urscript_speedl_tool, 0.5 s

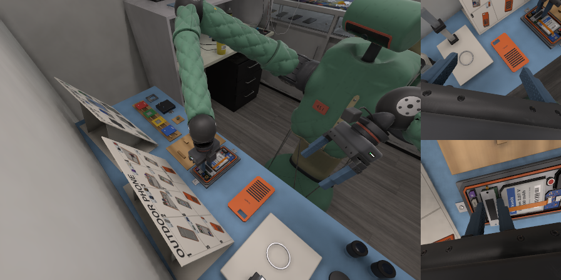R -40 619 408, 0 100 0, 73 0 68, 21. L 251 416 263, -65 73 -19, 6 29 95, 110. Base. Camera 1483, -3 75 66, 100 4 0

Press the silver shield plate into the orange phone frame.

speedl(in_tool([0.005, -0.002, 0.000, 0.00, 0.00, 0.00]), a=5) # right
rq_move(211) # right
speedl(in_tool([0.000, 0.000, 0.000, 0.00, 0.00, 0.00]), a=5) # left
rq_move(0) # left
set_base([0.000, 0.000, 0.000])
